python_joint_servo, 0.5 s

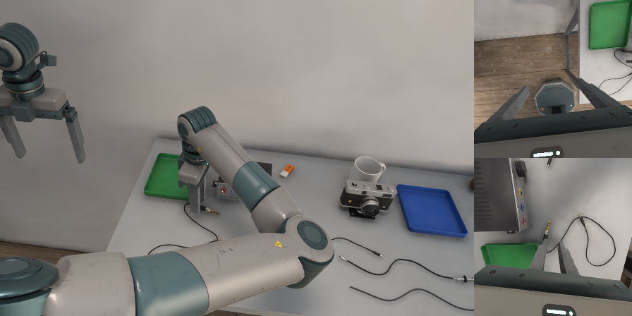R joints 52 57 -51 111 -107 102 -32, 544 -378 50, 0 0 -100, -97 23 0, 27. L joints 108 11 -100 103 -74 81 -91, 521 -42 208, 0 0 -100, 0 -100 0, 128. Torso joints 674. Base. Camera -77 -462 776, 75 -1 -67, 5 -100 7
right.servo_j([0.905, 1.002, -0.882, 1.931, -1.863, 1.777, -0.566])
right.gripper.move(0.027)
left.servo_j([1.883, 0.197, -1.740, 1.795, -1.294, 1.405, -1.592])
left.gripper.move(0.128)
torso.move(0.674)
base.move(0.000, 0.000, 0.000)

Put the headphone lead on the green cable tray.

right.servo_j([0.905, 1.031, -0.943, 2.150, -1.828, 1.773, -1.051])
right.gripper.move(0.030)
